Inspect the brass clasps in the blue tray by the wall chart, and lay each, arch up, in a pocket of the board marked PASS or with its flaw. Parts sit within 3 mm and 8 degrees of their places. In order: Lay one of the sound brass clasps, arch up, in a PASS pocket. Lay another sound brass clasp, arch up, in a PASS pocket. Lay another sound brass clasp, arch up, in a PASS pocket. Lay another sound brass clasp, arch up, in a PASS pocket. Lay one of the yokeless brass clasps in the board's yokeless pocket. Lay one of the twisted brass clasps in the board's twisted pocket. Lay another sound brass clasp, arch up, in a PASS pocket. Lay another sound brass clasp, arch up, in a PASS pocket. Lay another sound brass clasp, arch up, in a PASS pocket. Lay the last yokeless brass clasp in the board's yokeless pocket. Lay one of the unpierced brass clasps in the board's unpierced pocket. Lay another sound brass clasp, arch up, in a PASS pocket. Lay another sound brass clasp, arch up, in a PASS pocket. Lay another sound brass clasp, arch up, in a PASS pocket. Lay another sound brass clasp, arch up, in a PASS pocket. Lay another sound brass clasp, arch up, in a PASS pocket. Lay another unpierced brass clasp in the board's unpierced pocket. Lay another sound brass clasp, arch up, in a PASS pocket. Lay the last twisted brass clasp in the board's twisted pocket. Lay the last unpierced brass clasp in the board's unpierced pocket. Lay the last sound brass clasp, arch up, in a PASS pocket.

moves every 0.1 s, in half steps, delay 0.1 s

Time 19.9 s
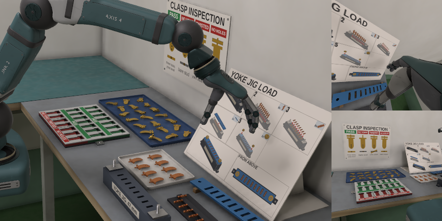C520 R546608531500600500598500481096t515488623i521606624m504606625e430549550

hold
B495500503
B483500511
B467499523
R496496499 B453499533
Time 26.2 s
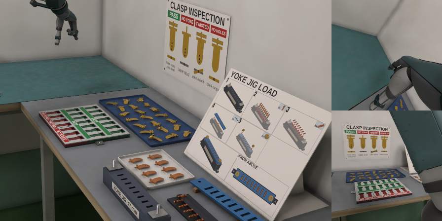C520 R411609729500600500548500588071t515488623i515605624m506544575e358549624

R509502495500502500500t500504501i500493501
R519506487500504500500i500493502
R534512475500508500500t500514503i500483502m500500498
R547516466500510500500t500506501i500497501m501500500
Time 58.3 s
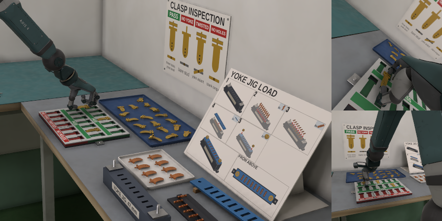C520 R433658668495599510587499549025t516519607i516574607m506544564e362544607

R488512479501506502500
hold
R499504498
hold
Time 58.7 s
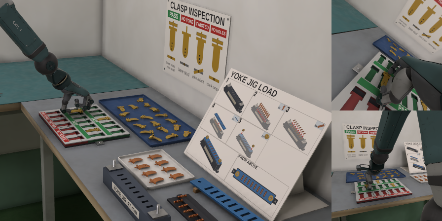C520 R431659664494599511589500546025t516519607i516574607m506544564e361543606

hold
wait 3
R500504500
R499508498
R499508498
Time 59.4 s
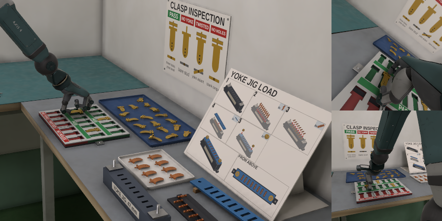C520 R431660664494599510589500546025t516519607i516574607m506544564e361544606

R500506500t500503499i501497499m500501500
Rt500501500i500499500m500501500
Rt500499500i500501500m500499500
R500500500t499497501i500503500m500499500
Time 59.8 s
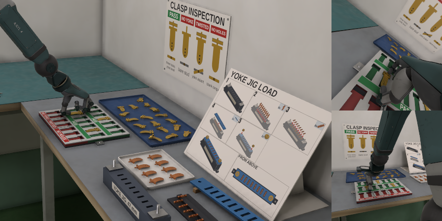C520 R431661664494599510589500546025t516519607i516575608m506544564e362544607

Rt500497501
Rt500498500i500503500m500500504
Rt499499500
Rt499499500i499501500
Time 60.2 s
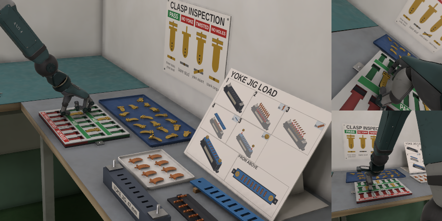C520 R431661664494599510589500546029t516516607i516578608m506543567e362544607

Rt500499500
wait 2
R500490500
R504478499498498501500t499495505i499505507m500500501
R518464491496500501500t500491513i499514517m500500504
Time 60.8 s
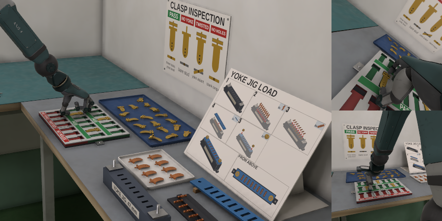C520 R431660664494599510589500546030t516515607i516579608m506544568e361543606

R536458481494504502500t497484516i500516516m500500504
R563466469493510505500t499487511m500500504
R586480455493514505500t501494504
R600492448493516505500t502499501
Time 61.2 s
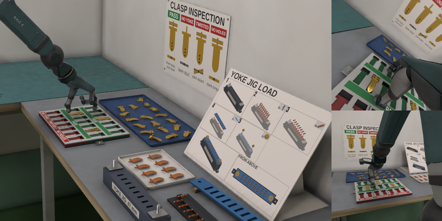C520 R440653659492599506591504542056t514499624i515596626m506543573e363544604

R605496444493516505500t501499500m500500501
R606498441495516504500
R606500441495514504500
R606498441495512504500
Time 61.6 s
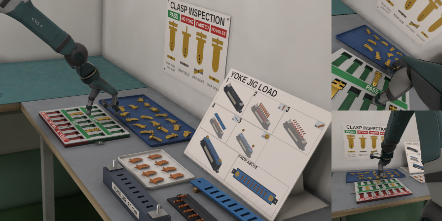C520 R461652648489599503595509531056t516498624i515596626m506543574e375548605

R606498441495512504500
R606498441495512504500
R605498442495510504500
R603498443495508504500
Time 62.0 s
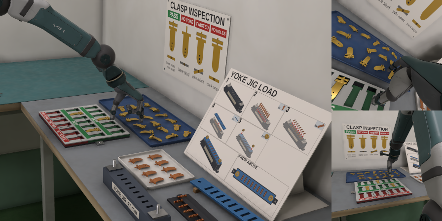C520 R483651637485599500596514522056t516498624i515596626m506543574e389556604

R598500446495508504500
R585502453496506506500
R569504461
R544508476497500503500
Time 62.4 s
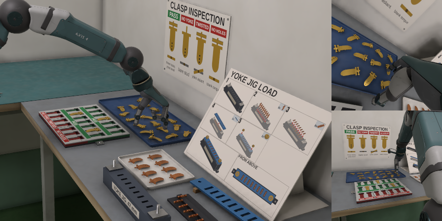C520 R501652627481598498597519517056t516498624i515596626m506543574e403568602

R525512487
R511510494
R503504497500500500500
hold
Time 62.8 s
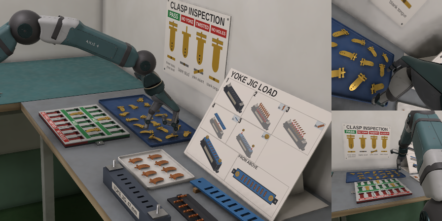C520 R506654624480598497596521517056t516498624i515596626m506543574e406572602

hold
hold
R497508499
R497518499
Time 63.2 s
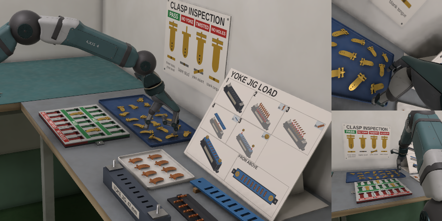C520 R506654624480598497596521517056t516498624i515596626m506543574e406572602

R499518498
R498510501
R489504510500498500500
R482502521500494500500
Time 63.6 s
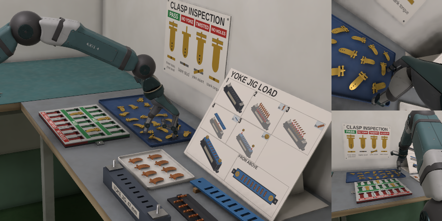C520 R505657625480598496596521517056t516498624i515596626m506543574e406572602

R487500530500494500500
R499498534500494500500
R510500528
R516500520500496500500
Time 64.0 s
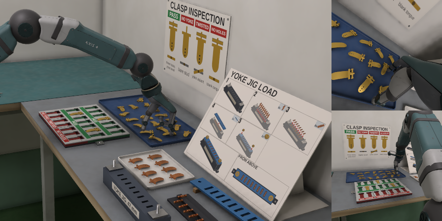C520 R504657630480598495596521521056t516498624i515596626m506543574e406572605

R510496511499496498500
R506490506498492494500t500505500i500496500
R508486506495484487500t500509496i500490493
R513490508491476482500t500512488i500490492
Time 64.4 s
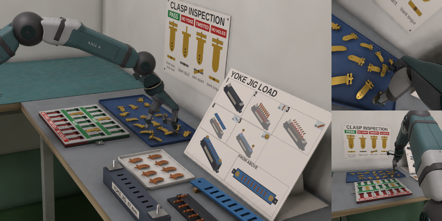C520 R507655632484598492595517527048t516503624i515590625m506543574e406573606

R523504511491472480500t500512483i500488483
R528518513490474478500t501507495i500498499m500500499
R527526512488474479500t499499500i500499496m500501500
R522522509488474479500t499500498i500500497m500500501
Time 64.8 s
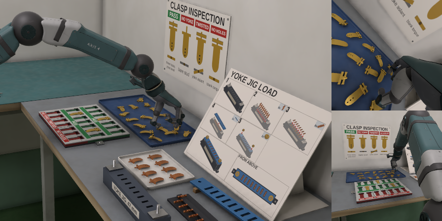C520 R513658634501599484590506544033t516514613i515582616m506544574e407574607

R513516506490480482500t499502497i500497497m500500499
R506512504493486486500t500501496i500498495m500499500
Rt500500501i500499500
Rt500502501i500497499m500500497
